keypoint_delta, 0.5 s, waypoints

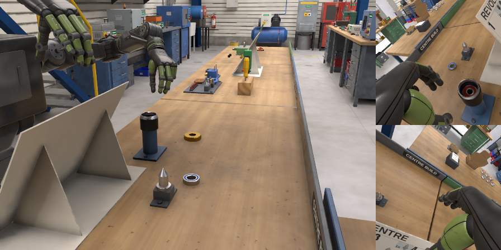R -237 92 658, 0 100 0, 92 0 -39, 96, tips 15 -12 123, 21 106 124, 4 106 125, -13 107 122, -28 104 102. L -100 261 1101, -7 97 -24, -54 17 82, 51, tips 15 -14 124, 24 -80 125, 6 -79 125, -10 -40 66, -22 -39 60. Base. Camera 466, 0 33 94, 100 1 0

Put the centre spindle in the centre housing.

R500500500500500499500500499 L503483326522499544476510523t500501500i500500500m500500500l500500500 B500500500
